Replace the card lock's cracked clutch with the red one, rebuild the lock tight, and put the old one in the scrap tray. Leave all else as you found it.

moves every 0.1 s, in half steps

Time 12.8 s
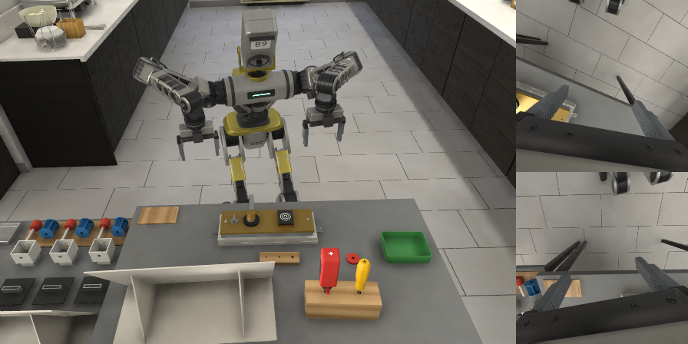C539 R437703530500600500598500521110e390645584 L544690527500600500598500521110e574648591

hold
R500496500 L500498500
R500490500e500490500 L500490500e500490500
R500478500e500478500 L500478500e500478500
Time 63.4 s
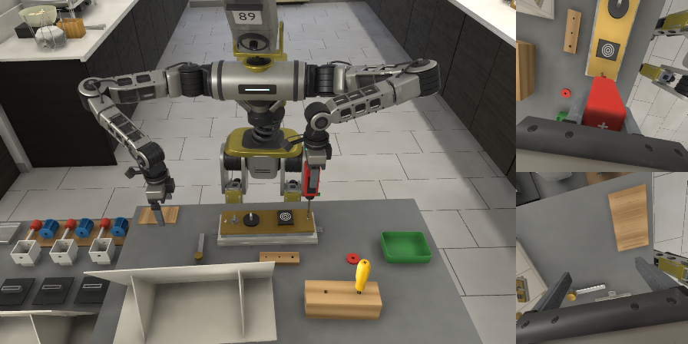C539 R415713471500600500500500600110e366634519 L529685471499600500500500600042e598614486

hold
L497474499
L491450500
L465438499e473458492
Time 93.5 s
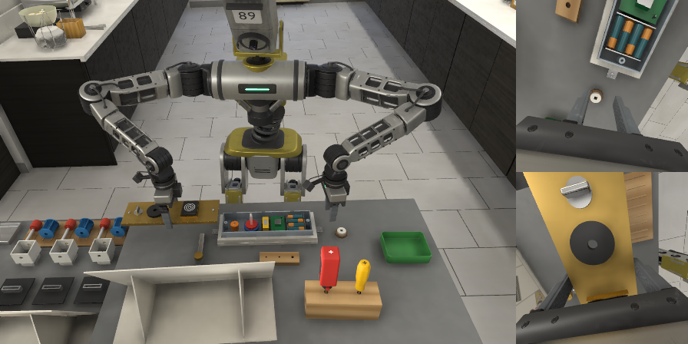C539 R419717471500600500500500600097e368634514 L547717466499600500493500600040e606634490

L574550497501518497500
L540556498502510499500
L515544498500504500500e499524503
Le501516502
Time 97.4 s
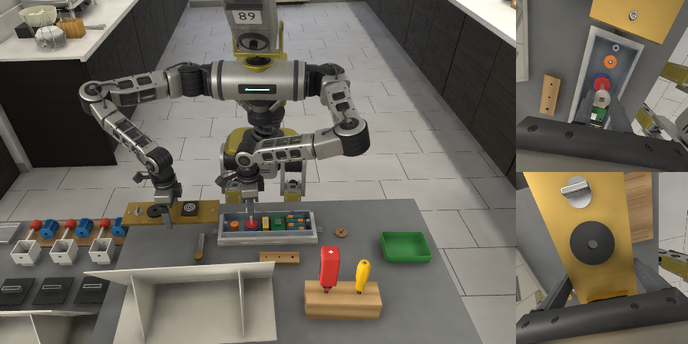C539 R419717471500600500500500600097e368634514 L482714471500600500491500600026e551640461

hold
L500508500500496500500
L500518500500494500500
L500522500
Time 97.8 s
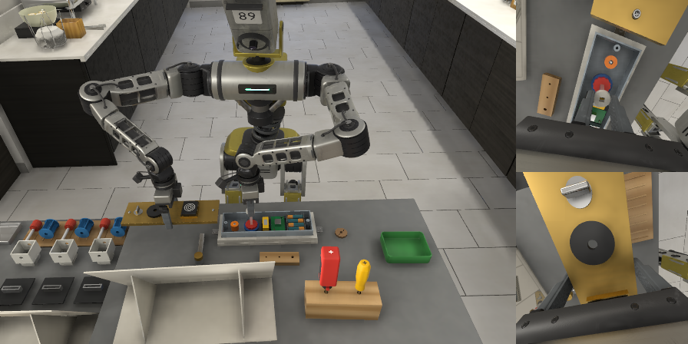C539 R419717471500600500500500600097e368634514 L482716471500600500489500599026e551641461

L502520499
L501518502
L501516502
L500510500
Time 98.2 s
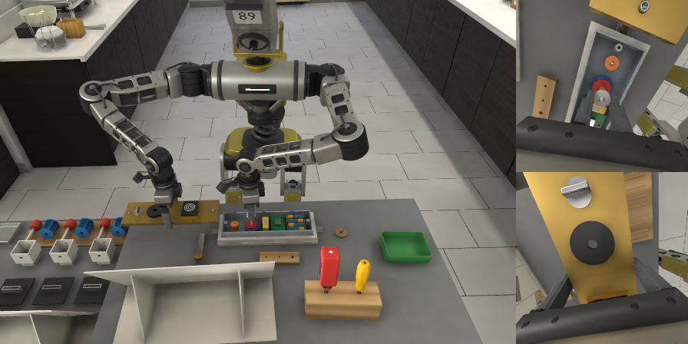C539 R419717471500600500500500600097e368634514 L482720471500600500489500599026e550644461

hold
hold
hold
L500520500
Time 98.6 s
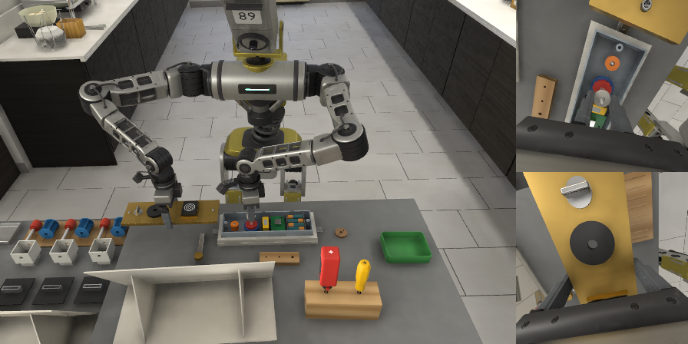C539 R419717471500600500500500600097e368634514 L482721471500600500489500599026e550644461

L500540500
L500542500
L500530500
L502516499
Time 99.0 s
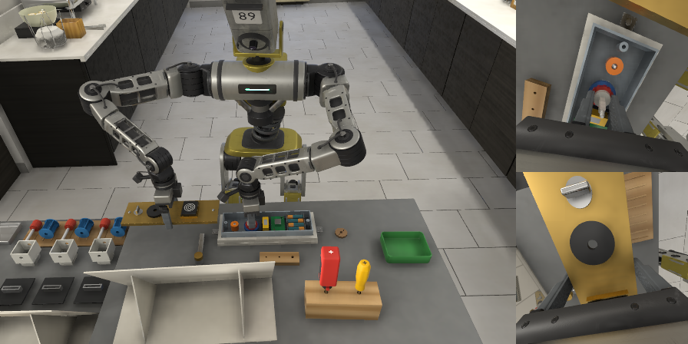C539 R419717471500600500500500600097e368634514 L482729471500600500489500599026e549649461

hold
hold
L500504500500500500514
hold
hold
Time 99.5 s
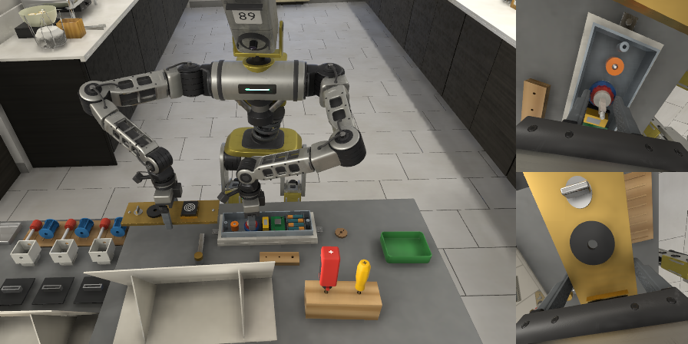C539 R419717471500600500500500600097e368635514 L482729471500600500489500599040e549649461

hold
hold
hold
R509496500 L500484500
R523496501 L502458499
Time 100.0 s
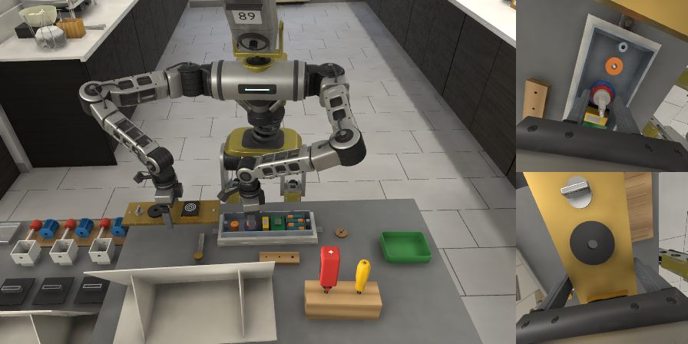C539 R421717470500600500500500600097e369634513 L482727471500600500489500599040e549648461

R545494502 L506432494500502500500
R564492503 L511410487500510500500
R577492502 L526412465500524500526
R586492502e549494433 L546432439502544499500
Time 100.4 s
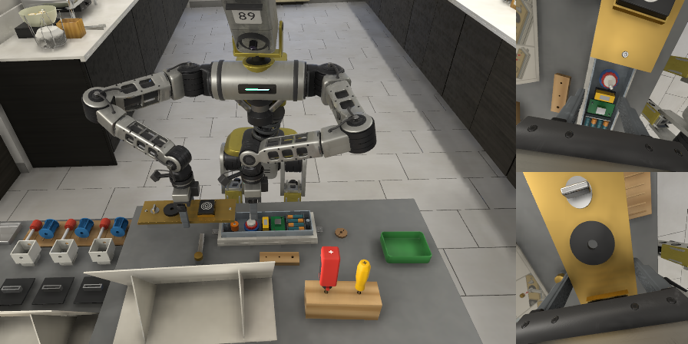C539 R435716471500600500500500600097e374635503 L486709465500600500502500600066e555638461

R589492502 L558448424502556499500
R589492502 L561452417500558500500
R587492503 L561452417500560500500
R587492503 L561452417500560500500
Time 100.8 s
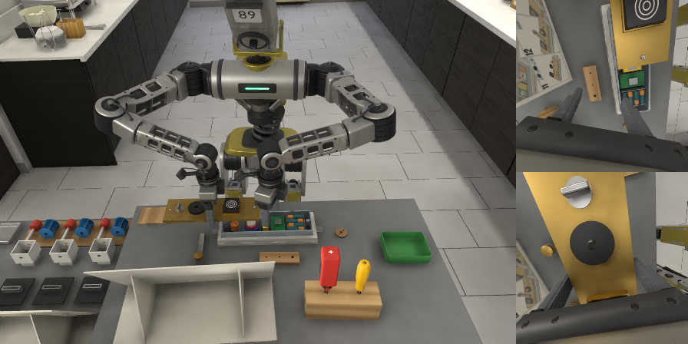C539 R455715471500600500500500600097e387635489 L499698447500600501545500589066e567632463

R588492501e573500447 L561452417499560498500e520492507
R588492501e576500452 L561452417499560498500e522480510
R588490501e579504460 L562452419500562500500
R587492503e578508463 L562452419500562500500
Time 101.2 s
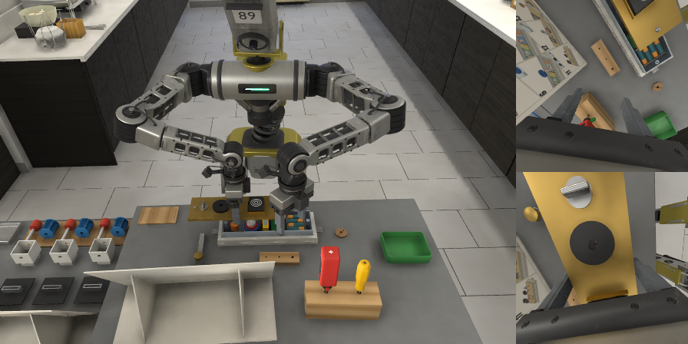C539 R474714471500600500500500600097e404636478 L512687428500600501580500560066e573628466

R587492503e582506470 L559452418500560500500
R587492503e580502475 L561452417498560501500
R576504500 L561452417497560499500
R557528502 L559452418499560498500
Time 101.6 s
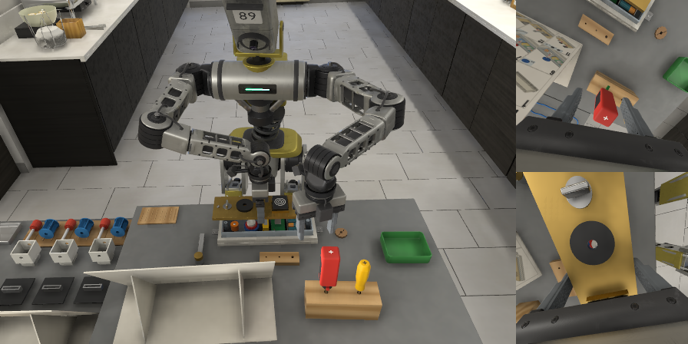C539 R492715471500600500500500600097e421638472 L525677410500600500598500520066e572625466

R533540502 L549468428499554498500
R513540499 L536500450499538498500
R502528499 L521516472499522498500
L509512488
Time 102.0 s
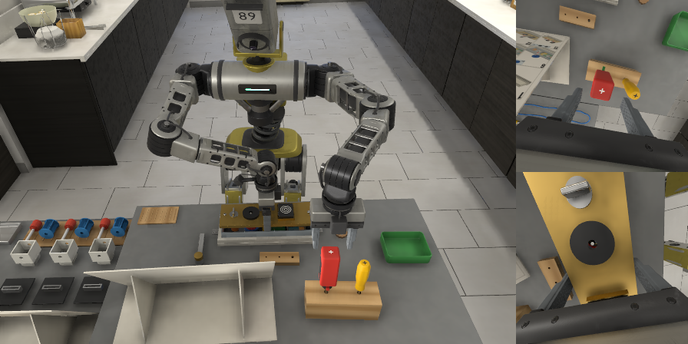C539 R495723471500600500500500600097e426644471 L532676400500600501600500495066e565626464

hold
L498500501
hold
hold
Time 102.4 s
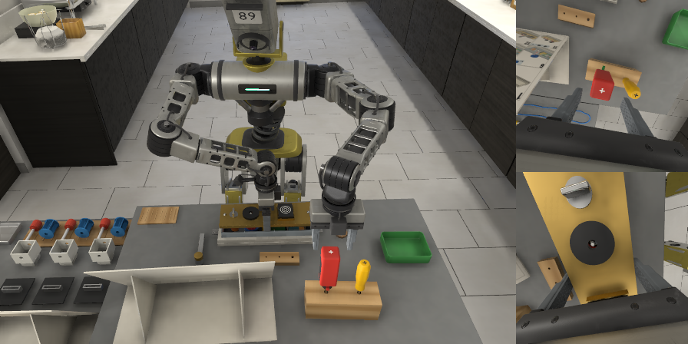C539 R494723471500600500500500600097e426644471 L532676400500600500600500495066e565626463

R500510500 L499520498
R500520500 L498546497
R501520502 L498572497
R500514500 L500584500
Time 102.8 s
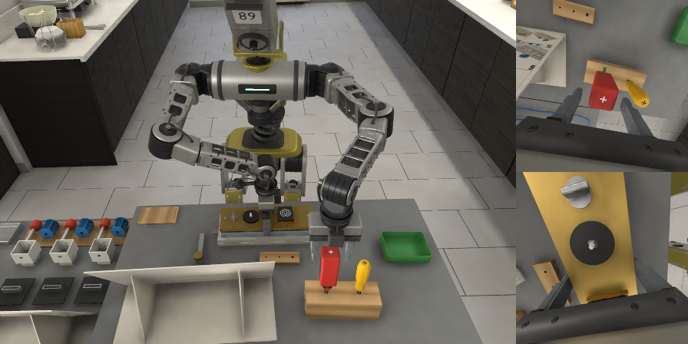C539 R494727471500600500500500600097e427646472 L531688399500600500600500495066e565630463

R500510500 L501574502
R500508500 L500552500
R501504502 L498526501
hold
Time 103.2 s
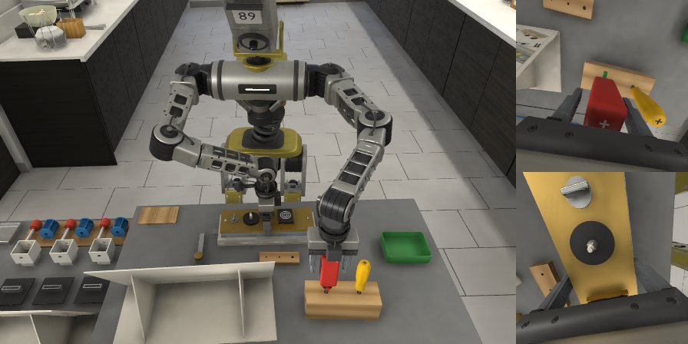C539 R494729471500600500500500600097e427647472 L531697399500600500600500495066e565636463

hold
L500500500
L500500500500502500460
L500500500500502500460
L500500500500500500460
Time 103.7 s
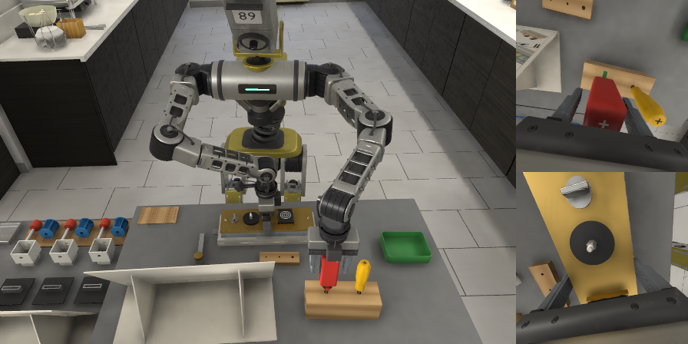C539 R495729471500600500500500600097e427647472 L532697399500600500600500494066e565636463

hold
hold
L500500500500500500460
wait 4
R500496500
R500494500
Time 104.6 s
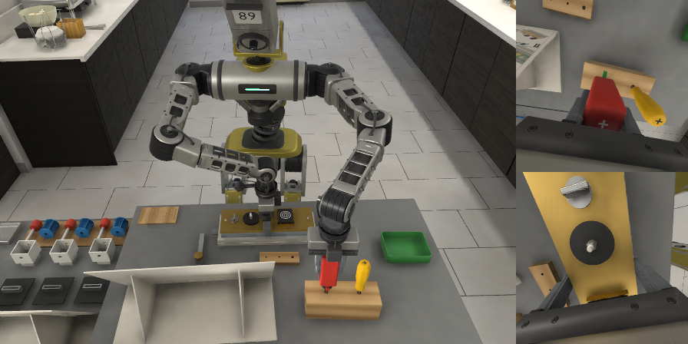C539 R495729471500600500500500600097e427647472 L532697399500600500600500495042e565636463

R500492500
R500492500
R500496500
R500500500
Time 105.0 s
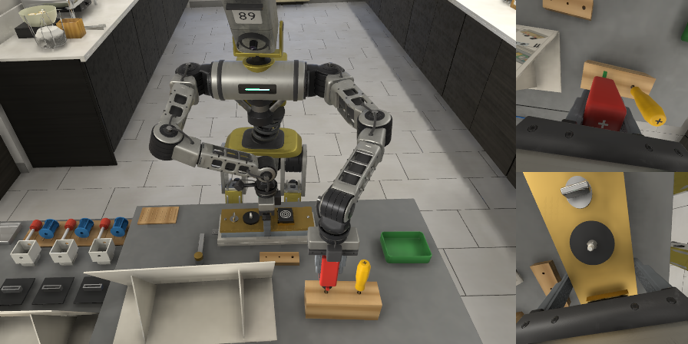C539 R495728471500600500500500600097e427647472 L532697399500600500600500495042e565636463

R500502500
R500502500
hold
hold
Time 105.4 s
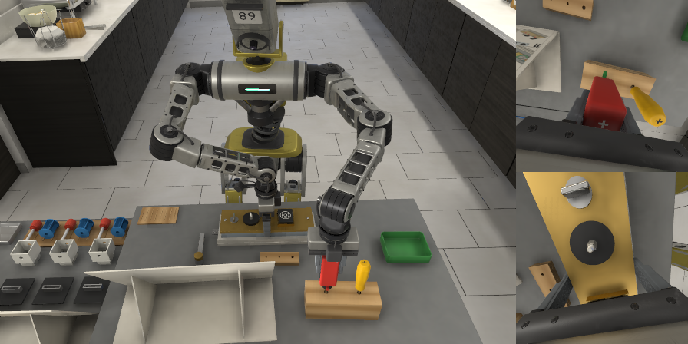C539 R494729471500600500500500600097e427647472 L532697399500600500600500495042e565636463

hold
R500504500 L500482500
R500512500500500500513 L500466500
L498452501
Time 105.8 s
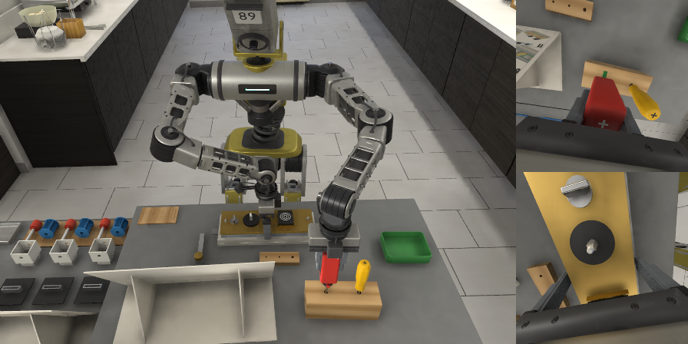C539 R495731471500600500500500600110e428648472 L532693399500600500600500495042e565635463

R499502503 L498448501
L500450500
R500498500 L500452500
R500476500e496480498 L498452501
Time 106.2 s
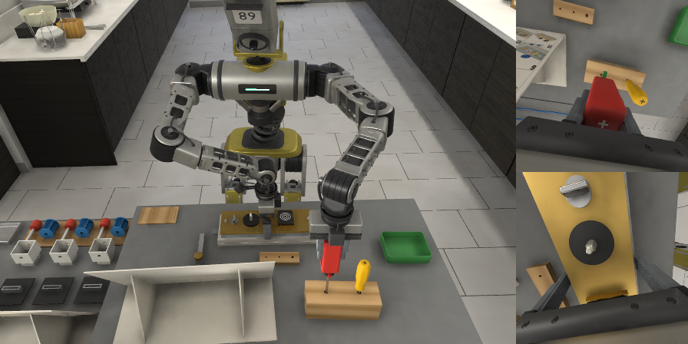C539 R495730471500600500500500600110e427648472 L532683399500600500600500495042e565630463

R498450501502502499500e495462496 L497452506500496500500
R497424502504508500500e485458497 L487456530500480500500
R495412503512518500460e477458499 L476462559500462500500
R490428506524540498460 L465476584501446502500e551478521
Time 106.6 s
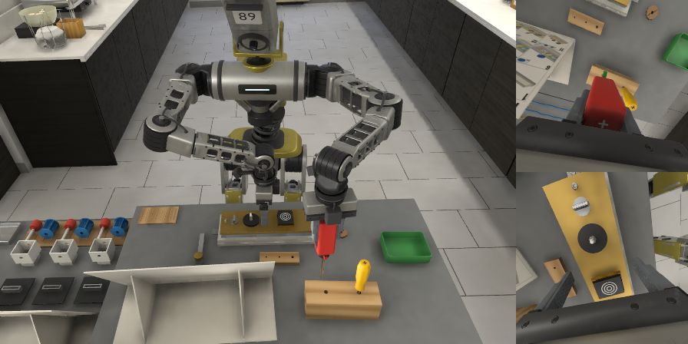C539 R494713471502600506511494599086e424640471 L528674408500600500599500515042e570625465

R486450508534560495460 L458492600504436502500
R486462508537570488460 L456500605504432502500
R488466507537572484460 L456500605503430501500
R490464506534570479466 L454498605503430501500
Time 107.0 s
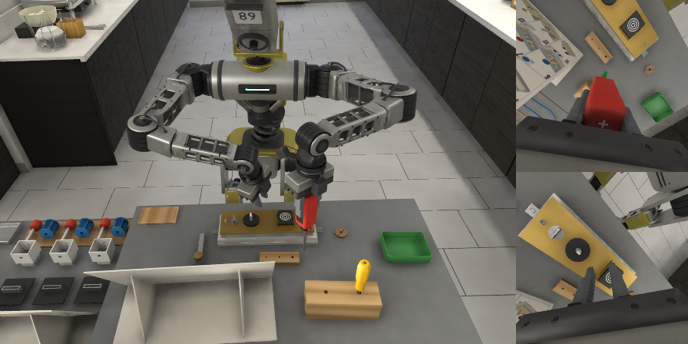C539 R491705473521594527556466575010e412641474 L519674431499600501579500561042e579622469

R490462503529570474500 L454500605504432502500
R491462500527570471500e412514543 L454500605502432503500e509482508
R494462497522570467500e412514552 L455500606502430503500e501478506
R492462493517570465500e413514561 L455500606504430502500e491480500
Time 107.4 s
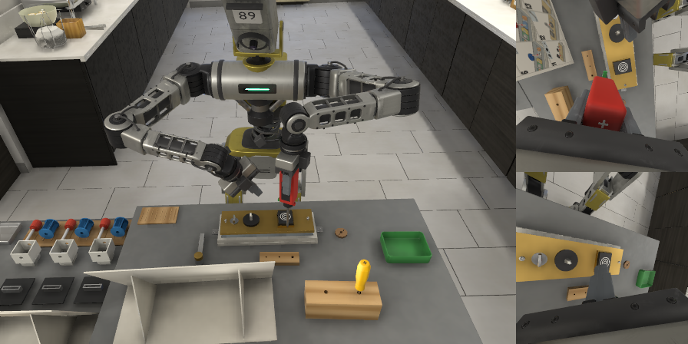C539 R489696472556580522573440531000e394645484 L510675454497600501538501593042e582619471

R491462492514566464500e418514567 L456500601502434503500e483478498
R492466491507556468500e433506561 L462500583501444502500
R494476494502542476500 L472500564501458502500
R496486498502522487500 L484500537501476502500
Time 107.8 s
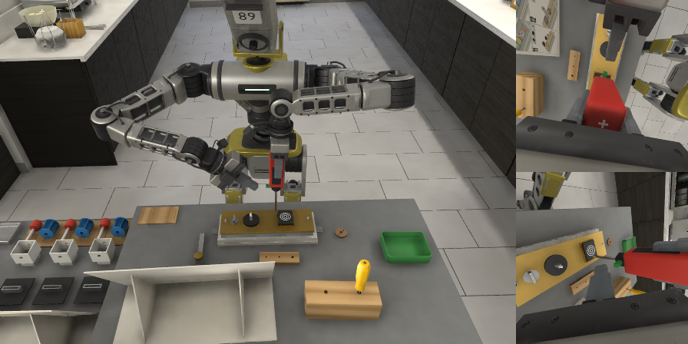C539 R487690471576565500565424501000e380646497 L503675471496600499502501600042e578615471

R499496498
hold
hold
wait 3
R501502502
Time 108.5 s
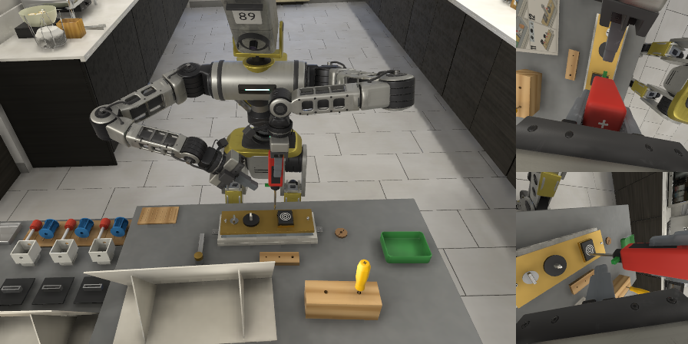C539 R487690471576565500565424500000e379646498 L503675471495600500500500600042e577614471

hold
hold
hold
R512500500
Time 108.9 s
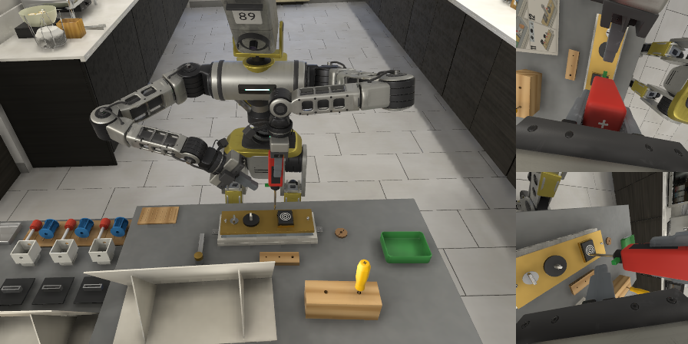C539 R488690471576565500565424500000e379647498 L503675471495600500500500600042e577614471

R525500500
R528500500
R523500501
R521500500
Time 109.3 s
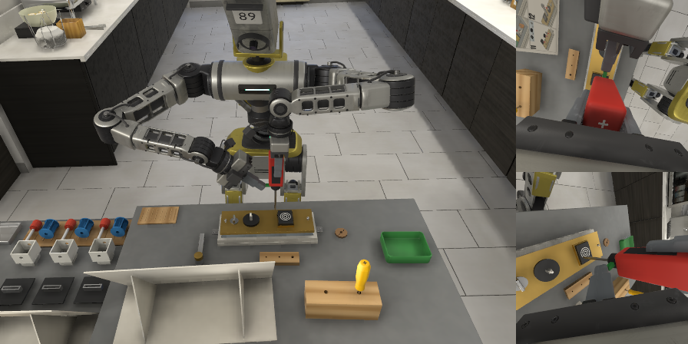C539 R493690471576565500565424500000e383647494 L503675471496600500500500600042e577614471

R519500501
R512498500
hold
hold
hold
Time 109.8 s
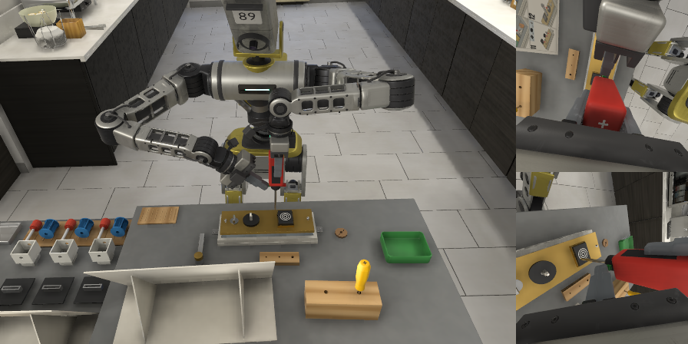C539 R495690471576565500565424500000e385647492 L503675471496600500500500600042e577614471

R476500498
R450502496500496500500 L502498499
R433512495499476507500 L517498502
R432522490496450514540 L539500501
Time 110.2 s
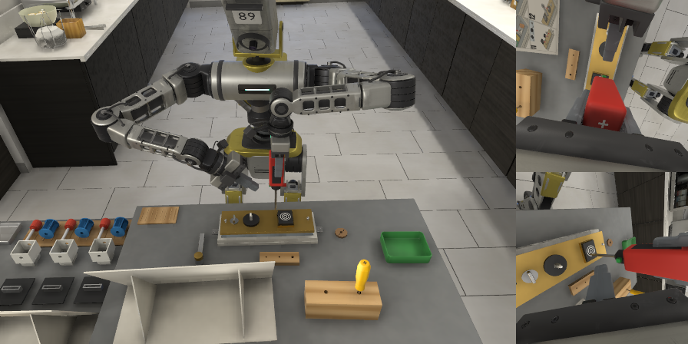C539 R486691470575566505566425505000e380647497 L504675471495600500500500600042e579615471

R445528488495432516540 L567504501
R456532488493422520529e550502451 L586506502502500499500
R460532486489418520500e561490442 L592508503
R457532481486418520500 L586512502
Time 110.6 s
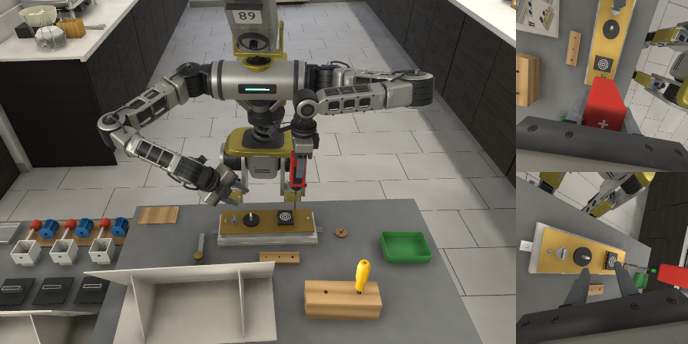C539 R475698468553577537562436546042e388648489 L521676471495600500500500600042e595619481

R455534477484418516500 L558522501
R456534475481418515500 L529530502
R456532472479420512500 L509520500499500498500
R458532471477420508500e542490476 L502506499
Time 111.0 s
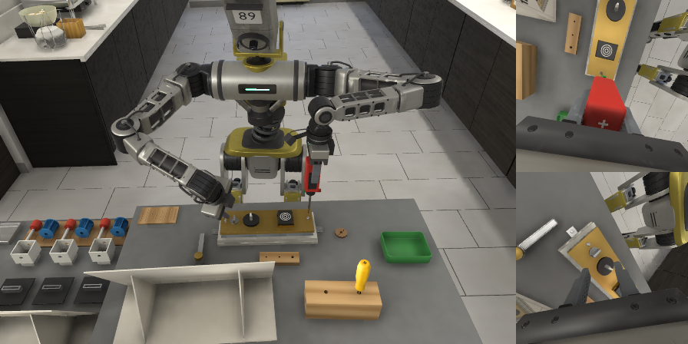C539 R465705462517586548528449582042e400647481 L530682471496600500500500600042e602624487

R457532469477418504500e531486482
R459532468476418502500e521488488
R461532464476420498500
R464530465477420492500
